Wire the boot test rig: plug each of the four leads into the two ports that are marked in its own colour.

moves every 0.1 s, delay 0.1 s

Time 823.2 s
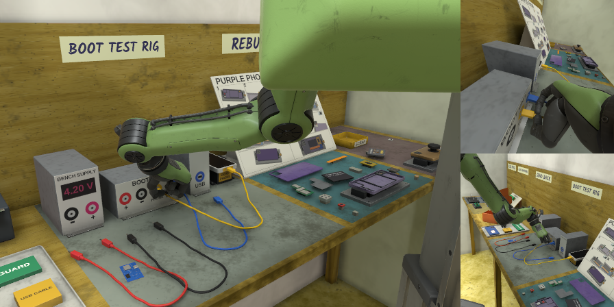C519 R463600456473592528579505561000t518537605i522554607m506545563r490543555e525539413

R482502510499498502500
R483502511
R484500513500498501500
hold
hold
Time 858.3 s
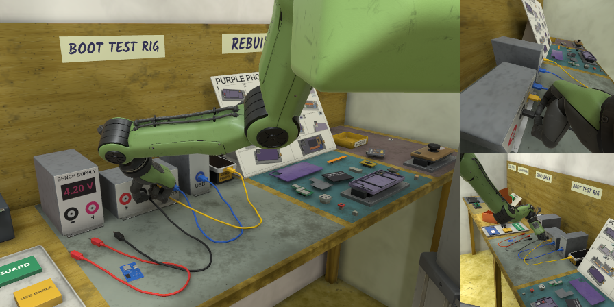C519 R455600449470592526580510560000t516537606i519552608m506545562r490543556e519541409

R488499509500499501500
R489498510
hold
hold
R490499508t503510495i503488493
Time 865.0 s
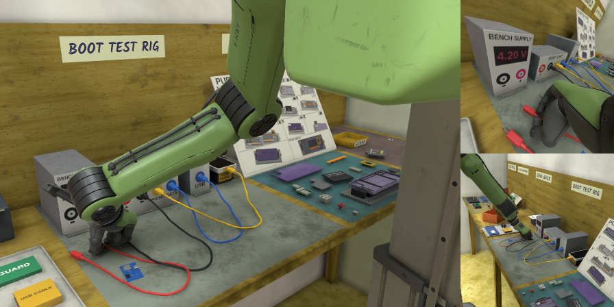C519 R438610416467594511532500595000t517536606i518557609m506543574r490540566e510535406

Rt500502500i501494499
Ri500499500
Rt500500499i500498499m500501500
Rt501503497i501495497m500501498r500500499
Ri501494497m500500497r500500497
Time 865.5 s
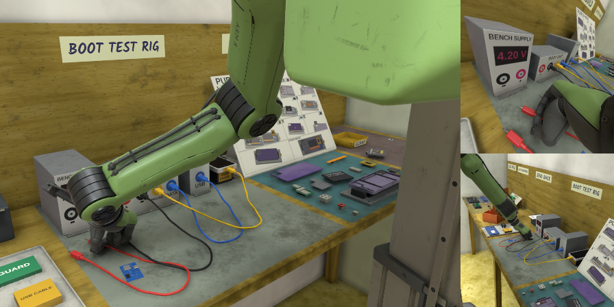C519 R438610416467594511532500595000t517537607i519554609m506543574r490540566e510535406

Rm500500497
R500504500m500500497r500500497
Rm500500497r500500497
Rm500500497r500501498
Rr500501498
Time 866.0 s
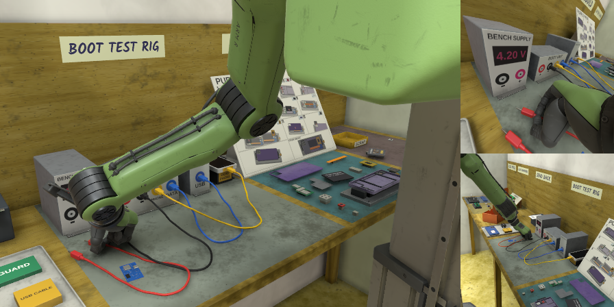C519 R439611417467594511532500595000t518537606i519552608m506544570r490540562e510535407

hold
hold
hold
hold
R499502500
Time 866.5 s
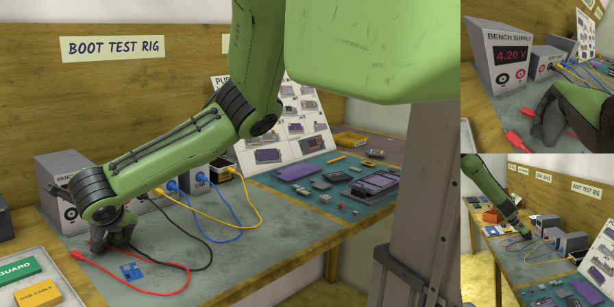C519 R439611416467594511532500595000t518536606i519552608m506544568r490541560e510535407

R499501500
R497499503500500501500
R496498507501500502500
R494499509
R493500509m500500499r500500499
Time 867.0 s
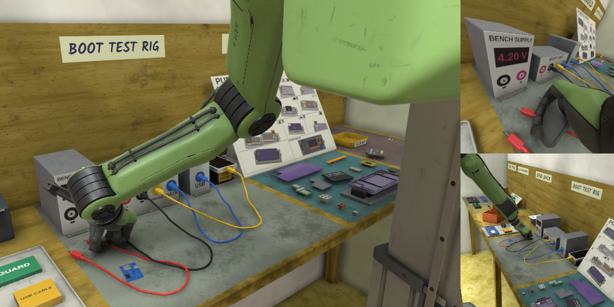C519 R438610418466593512532500595000t518536606i519552608m506544568r490541560e510535407

R493502507t500503499i500497498
R495504506t500504499m500501498
R498504503i501496498r500501499
hold
hold
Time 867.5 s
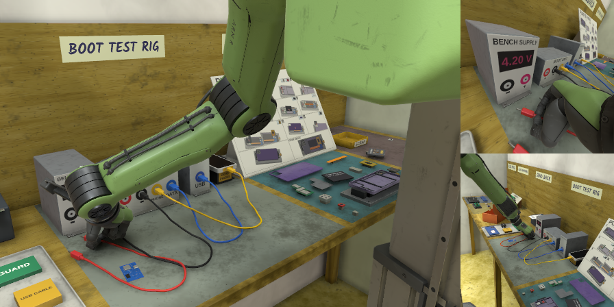C519 R435611421465593513532499595000t517537606i519552608m506544566r490542559e507535407

Ri500497498m500500501r500500501
Rt500501499i499502499m500500502r500499503
Rt500497500i499507500m500501505r500498506
Rt500496500i499509500m500501505r500498507
Ri499509500m500500506
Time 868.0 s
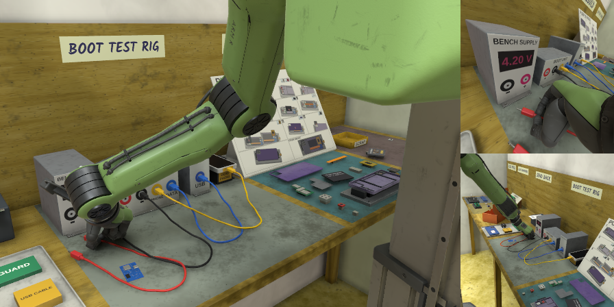C519 R435611421465593513532499595000t517536606i519554607m506544567r490541561e507535407

Ri499507500m500501505
Rm500500505
Ri499504501m500500505
Rm500500505
Ri499501501
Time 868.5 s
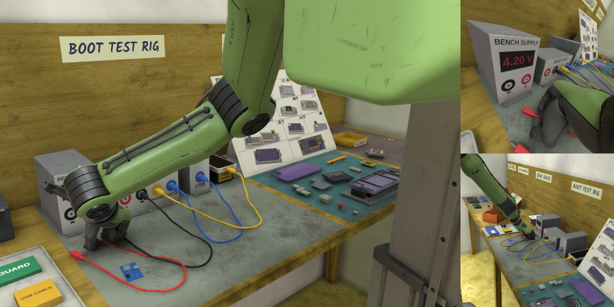C519 R435610421465593513532499595005t517533606i518563607m506543574r490540566e507535407

Ri500500501m500501503
Ri500499501
Ri500498500
Rt500504500i501494499m500501499
Rm500501498
Ri501494500
Ri500495500
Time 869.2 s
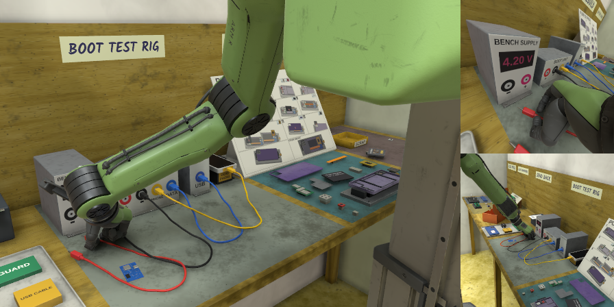C519 R435610421465593513532499595000t517536606i519558608m506543574r490540566e507535407

Rt500501500i500495500
Rt500501500i500495500
Rt500502500
Rt500500499i500498499
Rt501503498i501496497m500501499r500500498
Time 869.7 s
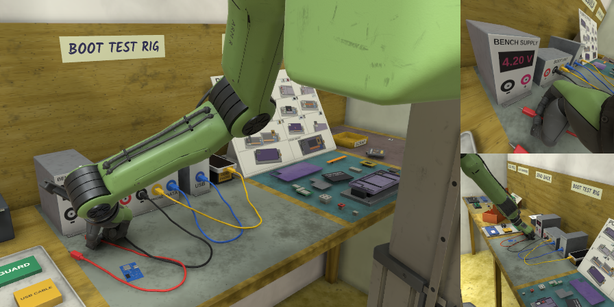C519 R435610421465593513532499595000t517537607i519554609m506543574r490540566e507535407

Rt501505497i501494496m500500497r500500497
Rt501504498i501495498m500500497
Rm500500497r500500497
Rt501505498i501495498m500500497r500500497
R501504500499500501500i501495497m501500497
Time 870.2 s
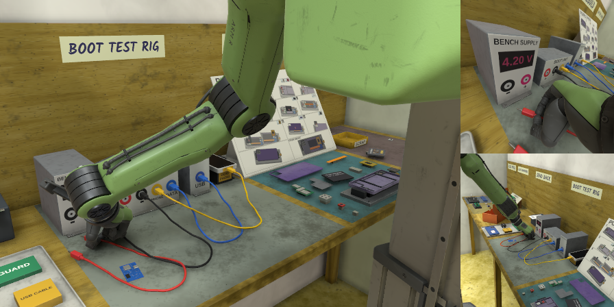C519 R435611421465593513532499595000t518537606i519552608m506543570r490540563e507535407

Rt500506497i501494496m501500497r500500497
hold
Rt500507497m500500497r500501497
hold
hold
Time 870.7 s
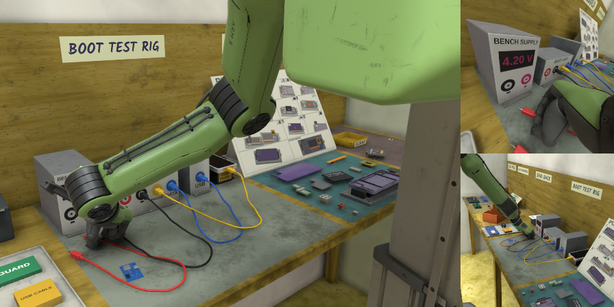C519 R435611421465593512532500595000t518537606i519552608m506543565r490541558e507535407

Rm500501498r500501498
hold
hold
Rm500501499r500502499
hold
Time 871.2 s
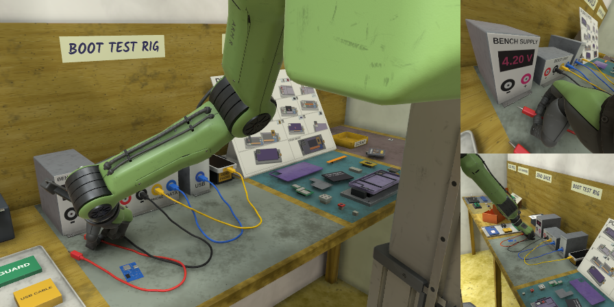C519 R435611421464593512532500595000t518537606i519552607m506545562r490543555e508535407

hold
R501501501
R501500500
R499498499500503501500
R496497496500506501500
R495499495500507501500t501505497i501494497
R496503495499506500500t501503498i501496498
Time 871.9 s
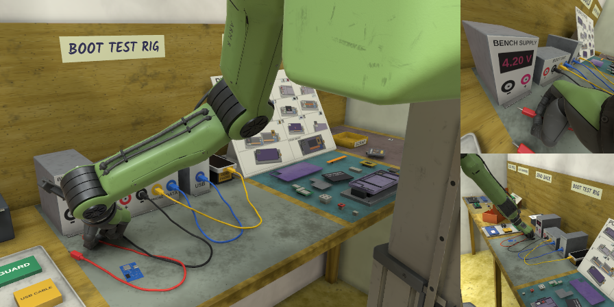C519 R434610420464592514537501593000t517537606i519553608m506545562r490544555e507535406

R498504497499504499500t501503499i501497499m500500502r500499502
Rm500500503
Rt500504499i500496499r500499502
Rt500504498i500495498m500500501
Rm500500499
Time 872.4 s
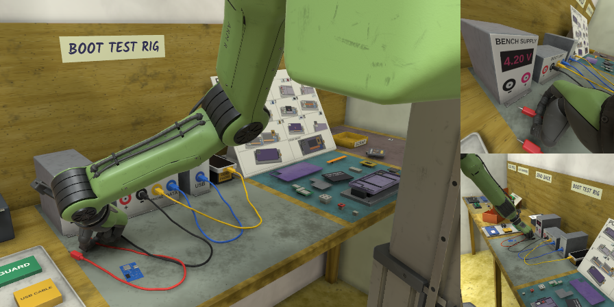C519 R433611419465593515541501591000t518537606i519553608m506545565r490542557e504537403

Rt500503499i500497499m500500501r500500501
Rt500499500i500503500m500499505r500498504
Rt500496501i499507501m500499504r500497507
Rt500495501i499508501m500499507r500498507
Rt500494501i499508501m500500505
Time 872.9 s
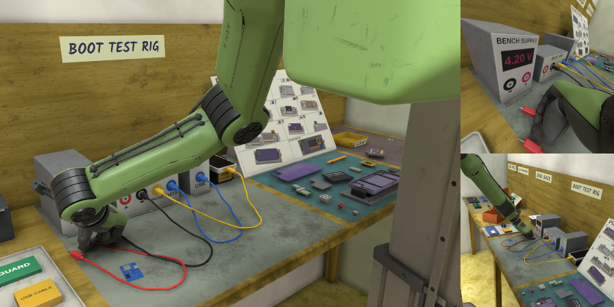C519 R433611419465593515541501591000t518537605i519555606m506544569r490540563e504537403

Rt500495502i499508502m500500505
Rt500495502
Rt499496502i498505502
Rt499499501i499501501
Rt499503500i500497500m500500498r500501499
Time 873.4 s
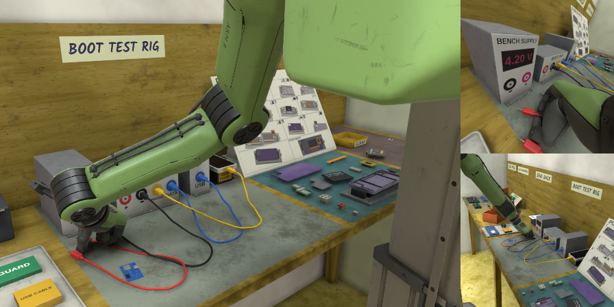C519 R433611419465593515541501591005t518532606i518562607m506543574r490540566e504537403

Rt500505498i501495498m500500497r500500497
Rt500505498i501494498m500500497
Rm500500497r500500497
R501499502t500501501i500500501m500500497r500500497
R501496502501500500500t499498502i499502502m500500497
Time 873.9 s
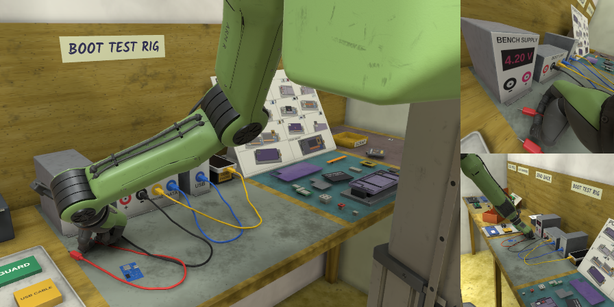C519 R433611419465593515541501591000t518538604i519556605m507543570r490540562e504537403

R501496502t499497502i499503502m500500497r500501498
R501498501t499496502i499504502m500500505r500500505
R501502500t500497501
R500504501
R500504500
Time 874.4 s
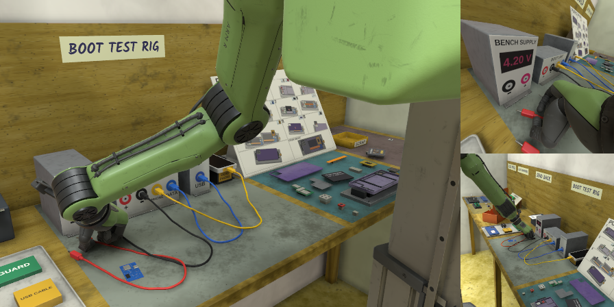C519 R433611419465593515541500591003t518534606i518561608m507543573r490540565e505537404

hold
Rt500499501
Rt500504501i501496501
hold
hold
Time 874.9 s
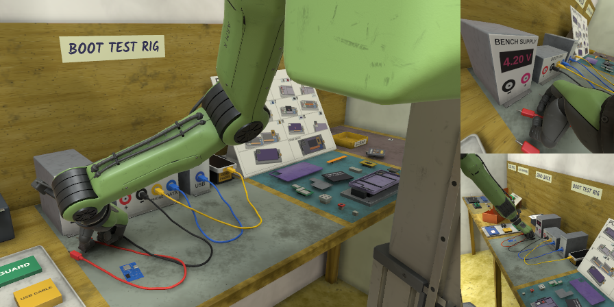C519 R433611419465593515541500591000t518536606i519558608m507543574r490540566e505537403

Ri500495500
Rt499501500i500495500
Rt499501500
Rt499499500i500499500
Rt500502499i501497499m500500499r500500499
Rt500505497i501495497m500500497r500500497
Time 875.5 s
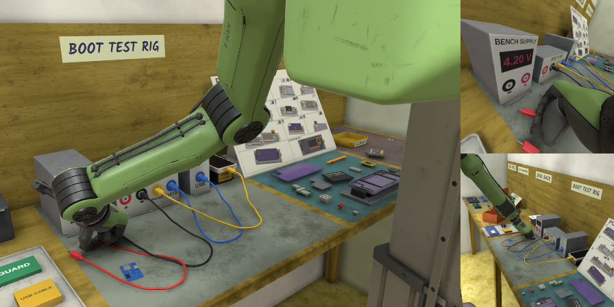C519 R433611419465593515541501591000t518537606i519554608m507543574r490540566e505537403

Ri501494497
Rm500500497r500500497
Rm500500497r500500497
Rm500500497
R500502501500500500500m500500497r500500497
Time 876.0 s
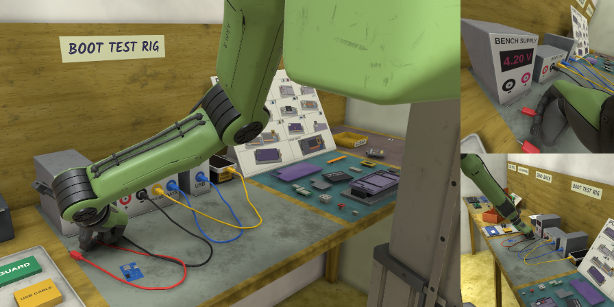C519 R433611419465593515541501591000t518537605i519553607m507544570r490540562e505537403

hold
Rm500500497r500501497
R500501501
hold
Rm500501498r500501498
R501497500
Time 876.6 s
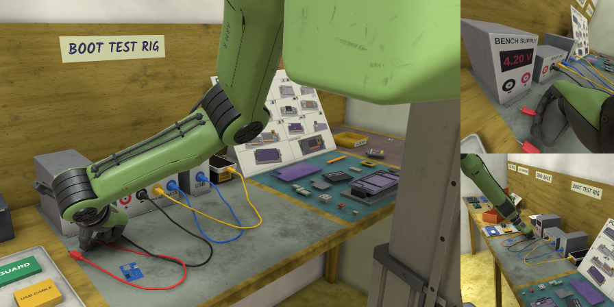C519 R433611419465593515541501591000t518537605i519553607m507544565r490541557e505537403

R501487499502500500500
R501475497504500501500t500503499i500497499m500501499r500501499
R501465497505499501500t500502500i500498500r500501501
R497463494505500502500i500498499m500500501r500500502
R486471487501501504500t500504499i501497499m500499502
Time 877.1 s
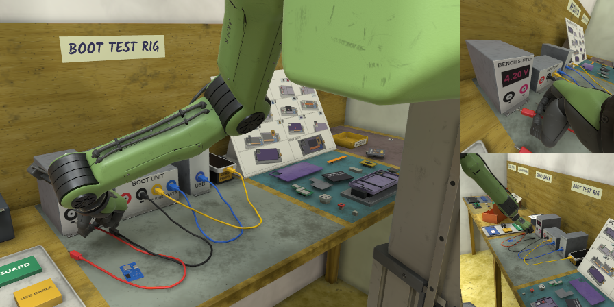C519 R433600418464591521541495591000t518537606i519553608m507545563r490543556e505534407

R475481482498504505500t500505498i501496498
R466487484496508505500t500504498m499500500
R465491487496512503500t500503499i500497499
R470497488495513501500m500500501r500500501
R478502486495512499500
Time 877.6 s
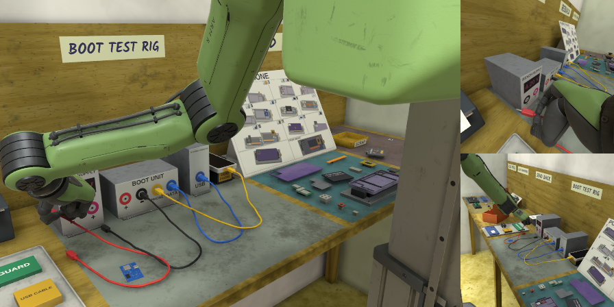C519 R419592411460589522553502585000t518537607i519553608m506545564r490542558e495536402

R486503485495510498500m500500502
R492503487496507498500
R496502492
hold
hold
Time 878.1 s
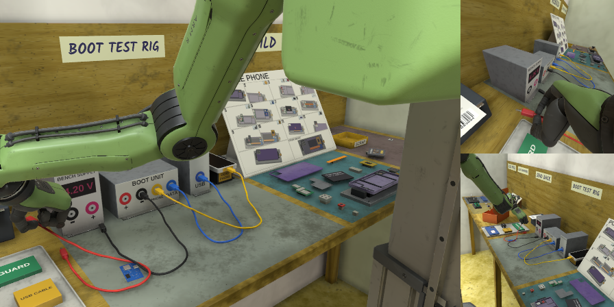C519 R414593405466592521563506577000t518537607i519553608m506544566r490542558e485540391

hold
hold
hold
hold
B495500494
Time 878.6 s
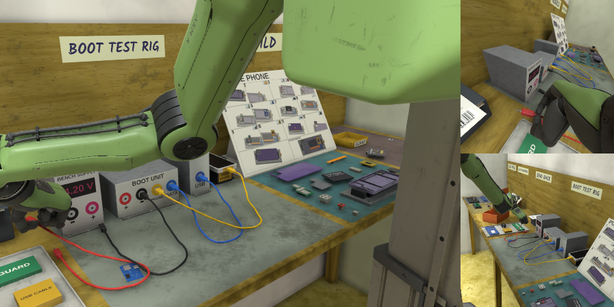C519 R414593405465592521563506577000t518537607i519553608m506544566r490542558e485540391

B483500479
R502499501 B467501461
R505498503 B456502448
B455502445
B462502454
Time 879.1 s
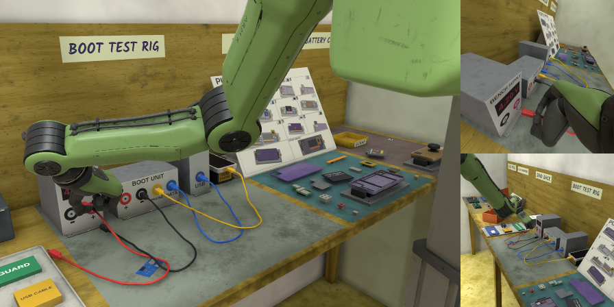C519 R443593428469591525573506568000t518537607i519553608m506544566r490542558e511540405

B476501472
hold
R495501497
hold
hold
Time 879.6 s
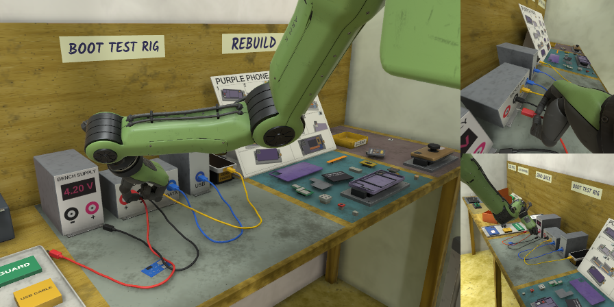C519 R453593435470592527576506565000t518537607i519553608m506544566r490542559e521540409

hold
hold
hold
hold
R498505502499502499500
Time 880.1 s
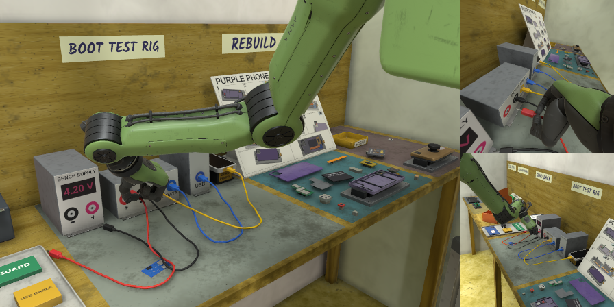C519 R453593435470592527576506565000t518537607i519553608m506544566r490542559e521540408

R497509504498504498500
R495512505498505498500
R494513505498504499500
R494512505498503500500
R496510505
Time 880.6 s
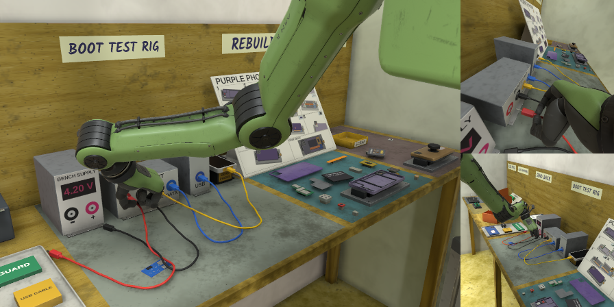C519 R451598437474593526580506559000t518537607i519553608m506544566r490542559e516540406

R496505506
R496502506
R495499506500500501500
R495499504
R497500503
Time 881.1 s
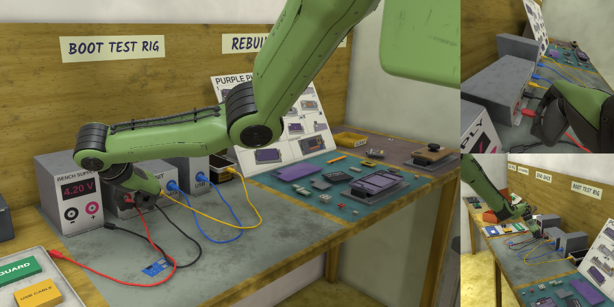C519 R449600440473593525581507558000t518537607i519553608m506544566r490542559e512539405

R499500501
Rt501504498i501496498
Ri501495497
Ri501496498m500500499r500500499
R499500503i501495497
R497500505t501506497m500500498
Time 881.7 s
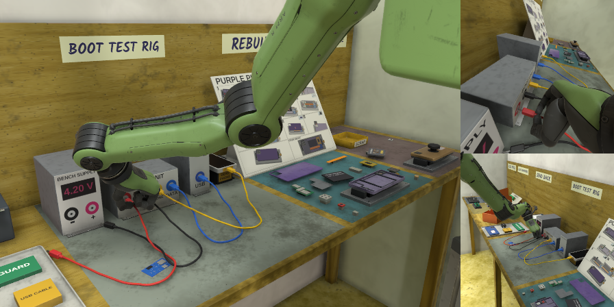C519 R448600440473593525581508559000t518538607i519553608m506544566r490542558e512539405

R495500506i501494497r500501499
R494499507t501507496i501493496m500501498r500501498
R492499508t501508496i501492496
R491499508500499501500
R489498510
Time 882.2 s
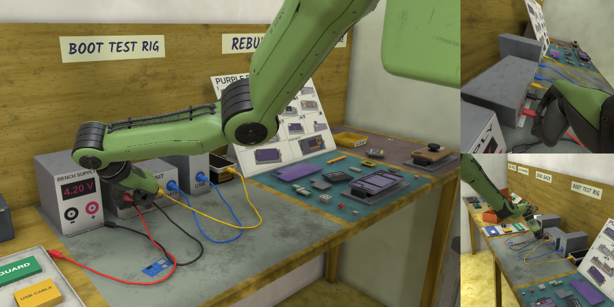C519 R448601442474593525581507558000t517538606i519553608m506545563r490543556e510538405

R488498511
R488499510499500501500
R488500508
R489499510
R489499511
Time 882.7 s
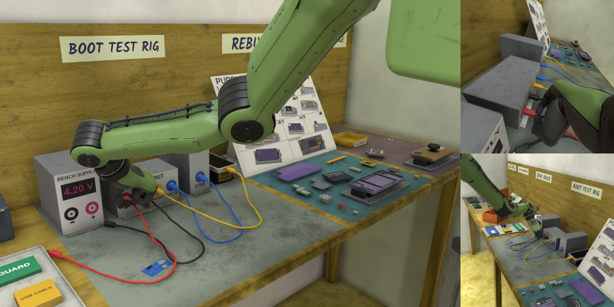C519 R447600442473593524581508558000t516539606i519554608m506545563r490543556e508537404

hold
hold
R491499510500499501500t502509494i502488494
R493499508t502510494
R494499506
